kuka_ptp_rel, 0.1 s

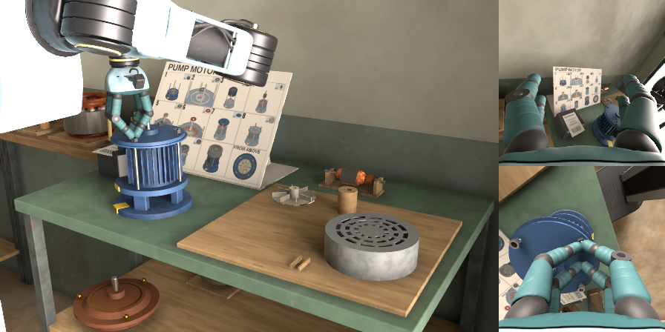R joints 72 17 -80 112 -105 101 119, 343 10 188, 0 -1 -100, -89 45 0, 0, tips 16 -7 130, 19 7 130, -19 5 130, -19 -5 130. L joints -1 22 55 127 -81 85 -108, 411 367 404, 80 -60 -7, -55 -77 31, 112, tips 19 66 131, 19 -66 131, -19 -66 131, -19 66 131. Torso joints 772. Base. Camera -441 -784 472, 80 51 -32, 54 -84 -1

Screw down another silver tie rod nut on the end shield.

R: PTP_REL {A1 0.55, A2 0.26, A3 -0.45, A4 0.17, A5 0.37, A6 -0.61, A7 0.69}
